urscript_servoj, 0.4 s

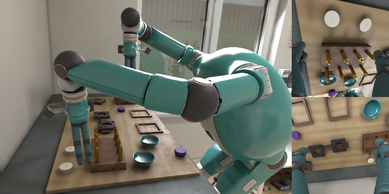R joints 141 45 -78 91 114 -96 -11, 469 4 237, 0 0 -100, 0 100 0, 126, tips 0 -75 146, 12 74 147, -12 74 147. L joints 103 66 -56 69 -79 96 -51, 618 264 105, -5 -26 -96, 18 -95 25, 126, tips 0 75 145, 12 -74 147, -12 -74 147. Torso joints 342. Base. Camera 527 839 407, -15 -95 -28, -99 14 5
servoj([2.4640, 0.7797, -1.3621, 1.5838, 1.9972, -1.6806, -0.1986]) # right
rq_move(0) # right
set_thumb([0.000, -0.075, 0.146]) # right
set_index([0.012, 0.074, 0.147]) # right
set_middle([-0.012, 0.074, 0.147]) # right
servoj([1.8040, 1.1469, -0.9803, 1.2044, -1.3825, 1.6694, -0.8934]) # left
rq_move(0) # left
set_thumb([0.000, 0.075, 0.145]) # left
set_index([0.012, -0.074, 0.147]) # left
set_middle([-0.012, -0.074, 0.147]) # left
set_torso([0.342])
set_base([0.000, 0.000, 0.0000])

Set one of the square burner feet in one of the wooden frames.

servoj([1.9277, 0.9209, -1.1315, 1.0506, -1.5205, 1.6529, -0.8649]) # left
